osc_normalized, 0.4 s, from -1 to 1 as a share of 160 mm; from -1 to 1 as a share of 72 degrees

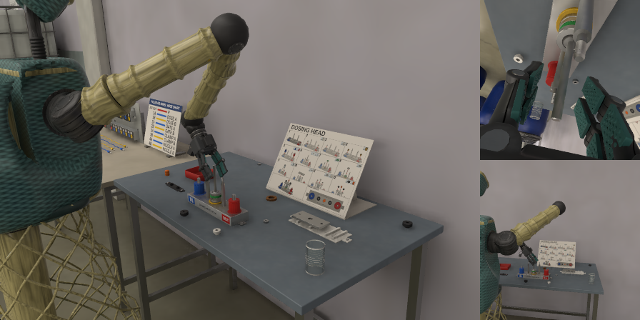R 506 -313 155, -4 -62 -79, 100 -6 -1, 52. Base. Camera -377 -1515 668, 61 73 -30, 76 -65 -4

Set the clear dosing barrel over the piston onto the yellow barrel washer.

[-0.017, -0.111, 0.384, 0.020, -0.002, -0.007, -0.21, 0.000, 0.000, 0.000]
